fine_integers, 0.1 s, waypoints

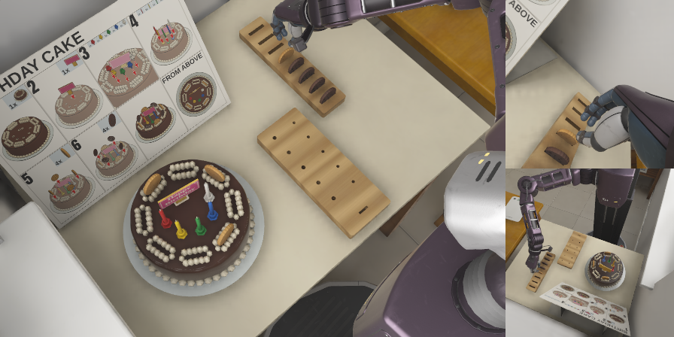R 564 -310 96, 1 0 -100, 100 -8 1, 14, tips 13 26 105, 20 52 106, 6 53 106, -8 33 56, -18 33 50. Base. Camera 140 213 991, 28 -28 -92, -72 -70 -1
56443,-30952,9573,23019,21213,131,1375,1276,2631,10450,2016,5248,10558,572,5284,10552,-826,3348,5555,-1765,3300,4959,0,0,0

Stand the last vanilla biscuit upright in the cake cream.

56907,-31645,8336,23063,21145,210,1320,1284,2512,10448,2022,5198,10568,568,5301,10548,-847,3347,5411,-1748,3333,4940,48,-4,7
